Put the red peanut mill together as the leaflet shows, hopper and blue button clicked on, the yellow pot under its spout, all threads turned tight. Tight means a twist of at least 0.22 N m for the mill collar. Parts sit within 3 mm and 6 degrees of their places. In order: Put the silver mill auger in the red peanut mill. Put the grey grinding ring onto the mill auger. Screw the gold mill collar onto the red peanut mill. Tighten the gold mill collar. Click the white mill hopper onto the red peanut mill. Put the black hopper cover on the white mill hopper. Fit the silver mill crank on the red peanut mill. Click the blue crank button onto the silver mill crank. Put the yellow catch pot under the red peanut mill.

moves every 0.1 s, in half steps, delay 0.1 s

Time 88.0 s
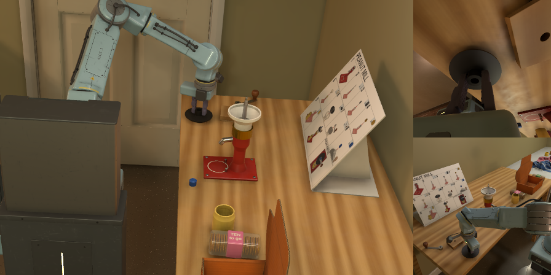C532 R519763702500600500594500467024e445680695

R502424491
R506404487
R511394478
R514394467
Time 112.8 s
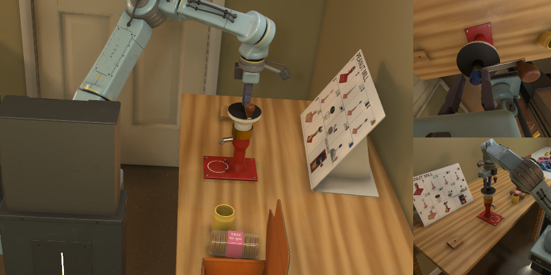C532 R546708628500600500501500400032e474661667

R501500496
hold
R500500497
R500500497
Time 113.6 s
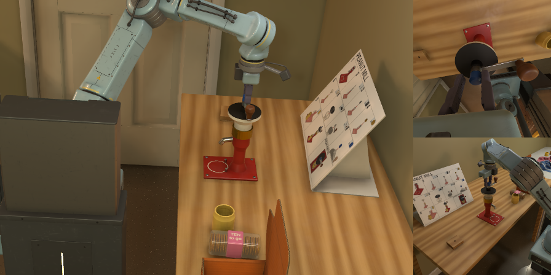C532 R546708627500600500501500400032e475661667

R506464492
R527458473
R548468454
R562488432
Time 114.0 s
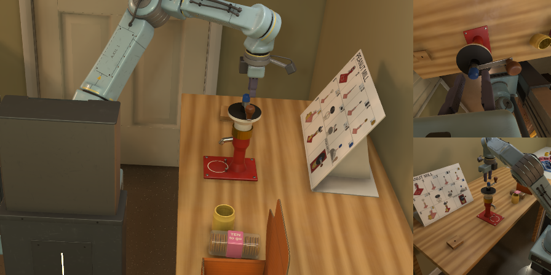C532 R550701623500600500501500400032e477659663

R562510419502498501536
R557530412501480506500
R547542412499458507500
R533552413497442510500
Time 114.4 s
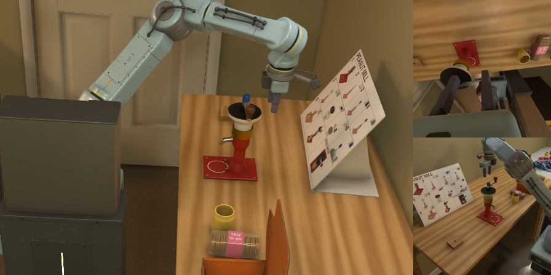C532 R563704605497600500512500401049e493661649

R519558417495432512500
R501560426494426513500
R488558436493424512500
R475558448491424511500
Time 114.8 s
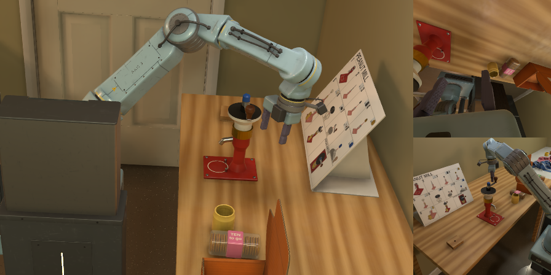C532 R566717588490599493559500420068e502664636

R466556454488424511500
R458554460485424509500
R451554465485424506500
R442554470485426503500
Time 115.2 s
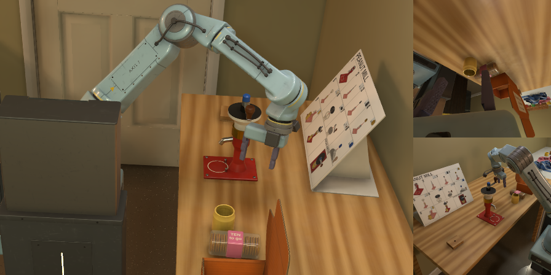C532 R558729578492597478594500465068e499660635

R433556471485426503500
R429556473486430501500
R432556472488438498500
R451544478491458498500
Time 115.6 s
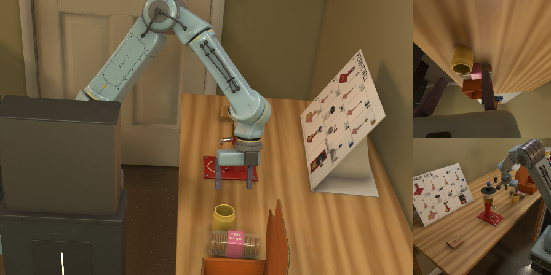C532 R544742572507594467598500519068e488652633

R472528484494476498500
R491516492
R495504496500498500500
R500500500
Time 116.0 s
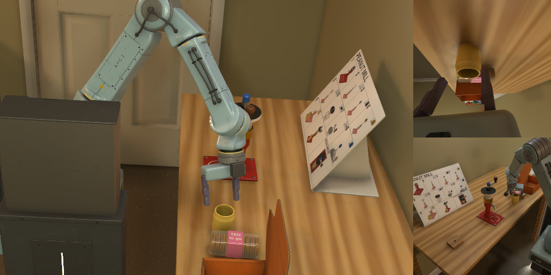C532 R539747569514593465594499535068e484648628

hold
hold
R502512491
R504526483
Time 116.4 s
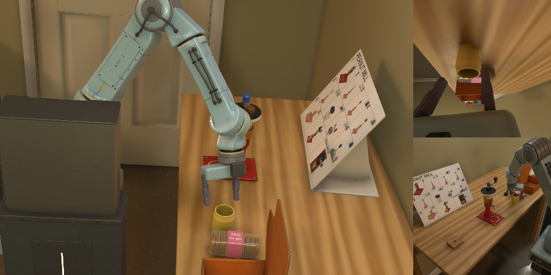C532 R539747569514593465594500535068e484648628

R507538479
R505540481
R501530486
R496516492
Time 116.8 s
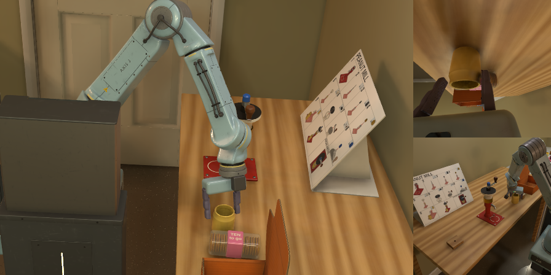C532 R540755564513593465594500535068e491652624

hold
hold
hold
R500500500500500500460
R500500500500500500460
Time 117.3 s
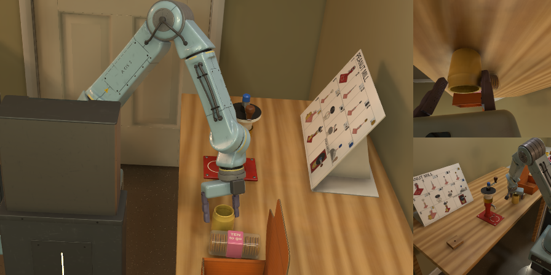C532 R539756564514593465594499535068e492652623

R500500500500500500460
R500500500500500500460
R500500500500500500490
R500500500500500500490
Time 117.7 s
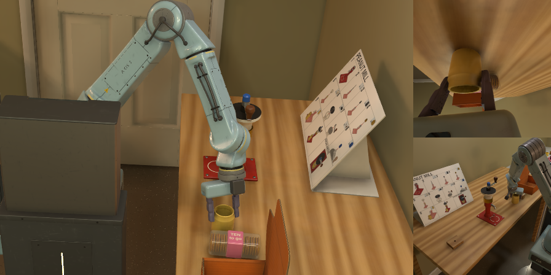C532 R539756564514593465594500535055e492652623

R500500500500500500490
hold
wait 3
R498486509500496500500
R493474521500488500500
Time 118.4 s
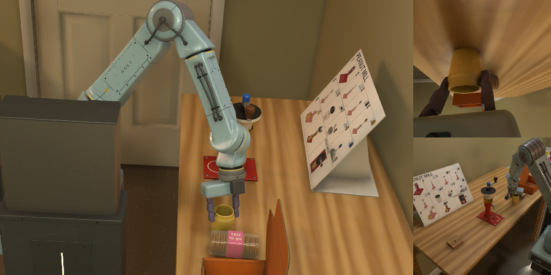C532 R539756564514593465594500535055e492652623

R484470551500472500500
R476476579499458502500
R468484598499446502500
R465490606500438500500
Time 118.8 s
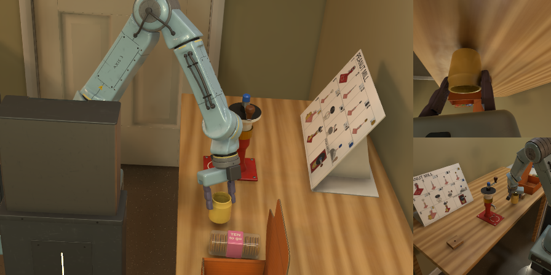C532 R536751574520593468585500553055e481646626

R462494606502434501500
R461496607502432501500
R462498606502436501500
R462500609500440500500
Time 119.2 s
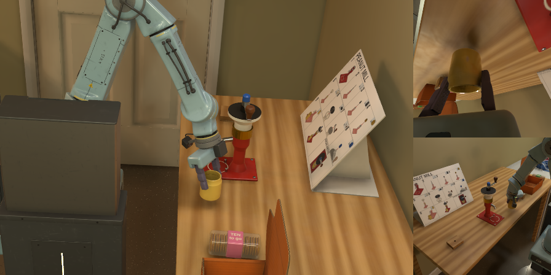C532 R528749597532593481550500586055e464639624

R468502608500456500500
R472504609500472500500e475496518
R480508606e486502533
R489510595e495508550
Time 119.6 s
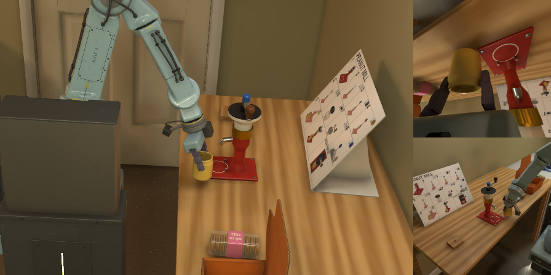C532 R521750621537593493518501598055e455637625

R501512568
R509510539
R510506516
hold
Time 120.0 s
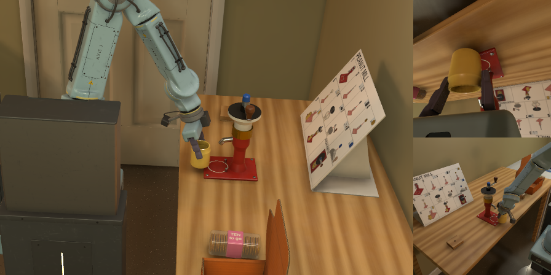C532 R520752637537593493517500599055e455638634

hold
hold
hold
R514504499
R528510497
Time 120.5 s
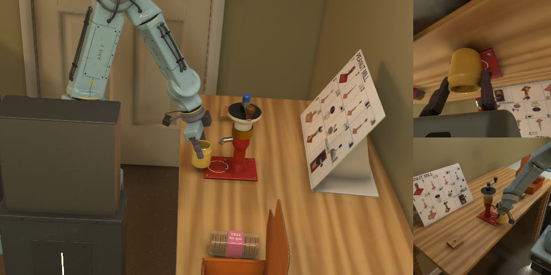C532 R521753637537593493517500598055e456639635

R541508498500498500500
R543504499
R538500501
R528500500
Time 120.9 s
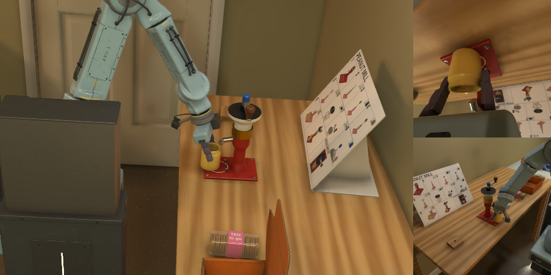C532 R528754637537593494516500599055e463641635

R521502499
R516502500
hold
R503502500
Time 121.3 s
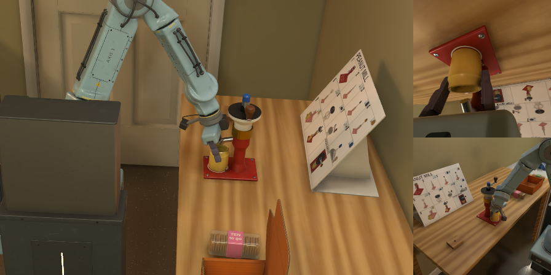C532 R533754637537593494517500599055e466642635

hold
hold
R503500500500500500513
R500498500
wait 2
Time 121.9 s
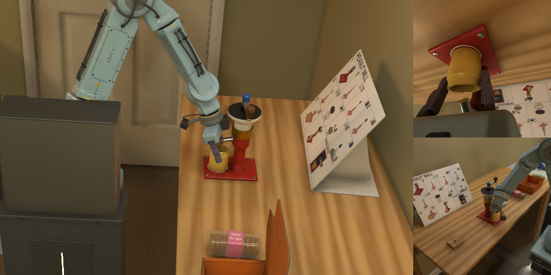C532 R534754637536593493517500599064e466642635

hold
hold
hold
R489494504
R477488509
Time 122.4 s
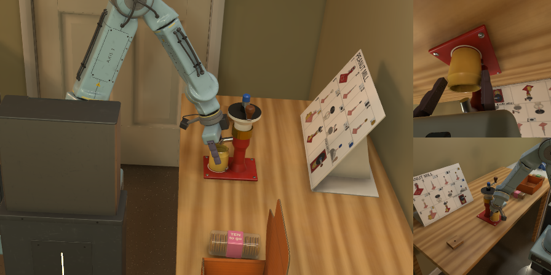C532 R533754637537593493517500599068e466642635

R454476511501500498500
R434466511e429474470
R423454509e420470437
R427446507500500500504
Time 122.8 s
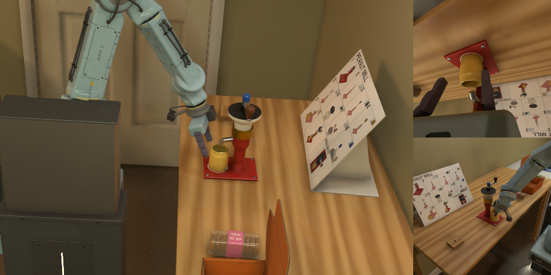C532 R524749639537593494516500599068e456638632

R449438502
R478432498
R511424493
R530414491
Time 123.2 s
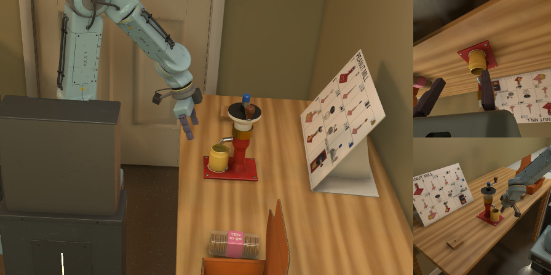C532 R513734639537593494517500599072e442634613

R535412492
R528416495
R517434498
R508458499
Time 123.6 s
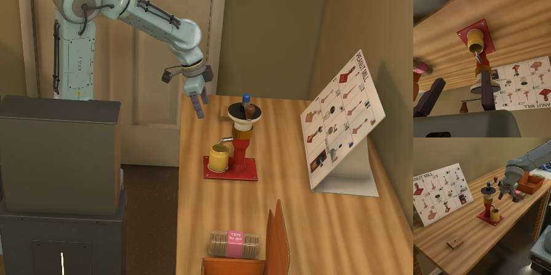C532 R519715637537593494517500599072e438634603

R503480500
hold
hold
hold
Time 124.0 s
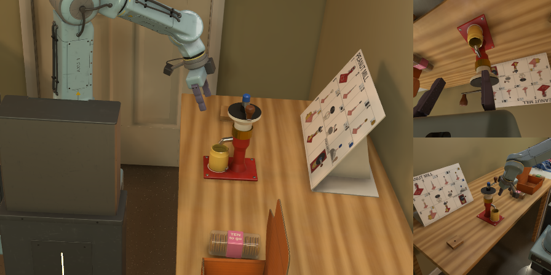C532 R520711637537593494517500599072e437634601

hold
hold
hold
hold
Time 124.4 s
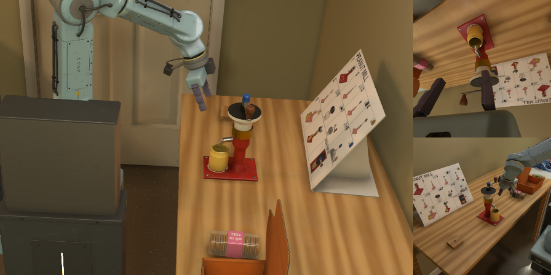C532 R520711637537593494517500599072e437634601

hold
hold
